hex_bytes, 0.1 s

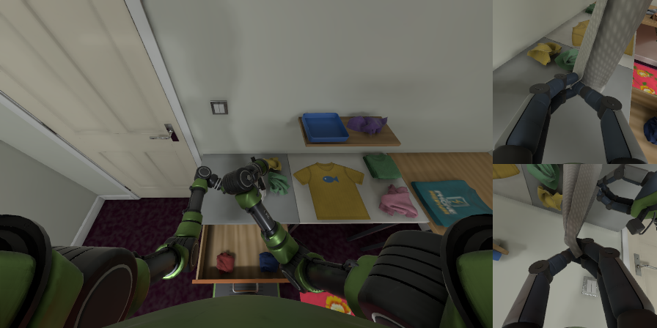R 37 594 408, -1 76 65, -92 24 -30, 0, tips 0 2 142, 12 0 146, -12 -3 144. L 0 785 420, 81 47 35, 40 0 -92, 0, tips 0 3 146, 12 -4 148, -12 -2 146. Base. Head 0 55. Camera 1738, 0 82 57, 100 0 0

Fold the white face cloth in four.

800800800800800800FFF800800800800800800800800800800800800800800800FFF800800800800800800800800800800800800800800
